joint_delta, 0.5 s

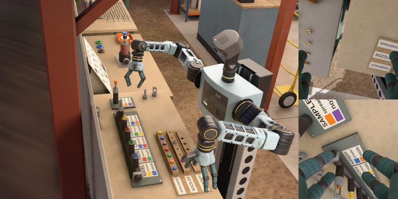R joints 93 110 -76 118 -70 90 49, 347 -430 1046, 22 26 -94, -78 63 -1, 40, tips 18 -28 131, 19 28 131, -19 29 131, -19 -29 131. L joints 135 65 -117 86 -73 106 -70, 462 400 1127, 0 0 -100, 0 -100 0, 112, tips 19 66 131, 19 -66 131, -19 -66 131, -19 66 131. Torso joints 678. Base. Camera 1113 1166 2076, -40 -74 -54, -89 45 5

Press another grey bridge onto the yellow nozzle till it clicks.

R492721460542468502435501t500500499i500500500m500500500r500500500 L501497501496501502499500 T497 B500500500
